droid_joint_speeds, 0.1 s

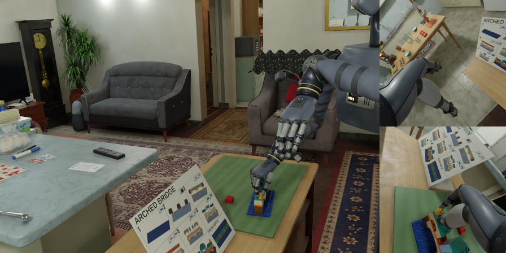R joints -19 33 -21 122 -3 -49 33, 408 -205 105, 16 1 -99, 98 14 17, 3, tips 15 35 124, 16 59 125, 7 45 63, -10 42 56, -22 41 51. L joints 95 41 -81 118 61 -105 96, 532 162 445, 0 0 -100, -91 -42 0, 96, tips 15 12 123, 21 -106 124, 4 -106 125, -13 -107 122, -28 -104 102. Torso joints 779. Base. Camera 1082 935 792, -31 -90 -29, -94 35 -6

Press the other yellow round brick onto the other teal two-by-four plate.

[0.00, 0.02, 0.01, 0.05, 0.03, -0.04, 0.00, 1.00, 0.000, 0.000, 0.000, 0.000, 0.000, 0.000, 0.000, 0.000, 0.000, 0.000, 0.000, 0.000, 0.000, 0.000, 0.000, 0.00, 0.00, 0.00, 0.00, 0.00, 0.00, 0.00, 0.00, 0.000, 0.000, 0.000, 0.000, 0.000, 0.000, 0.000, 0.000, 0.000, 0.000, 0.000, 0.000, 0.000, 0.000, 0.000, 0.001, 0.000, 0.000, 0.00]
